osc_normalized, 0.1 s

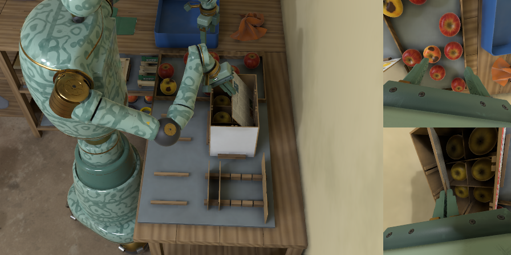R 548 2 236, 57 0 -82, -82 -1 -57, 3. L 452 346 205, 1 -1 -100, 39 92 -1, 76. Base. Camera 483 -1120 1454, -5 61 -79, 100 5 -2

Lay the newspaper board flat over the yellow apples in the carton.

[-0.003, 0.001, -0.009, 0.000, 0.000, 0.000, 1.00, 0.000, 0.000, 0.000, 0.000, 0.000, 0.000, -0.38, 0.000, 0.000, 0.000]
